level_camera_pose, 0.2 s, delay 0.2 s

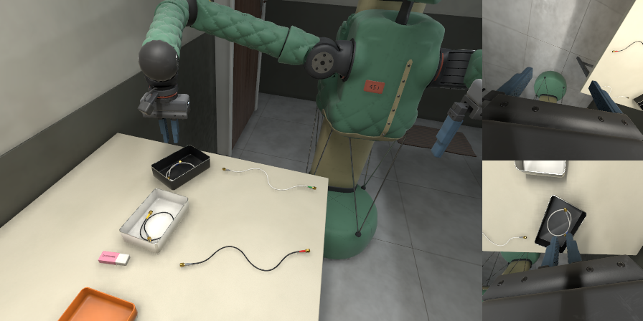R -175 423 623, 1 100 0, -100 1 3, 16. L 417 270 377, 0 100 0, -99 0 17, 110. Camera 1354, 2 62 78, 100 -4 0
R456606406501600500400501503016 L604567344500600500401500517110

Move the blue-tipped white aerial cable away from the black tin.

R453616403500600500400500503016
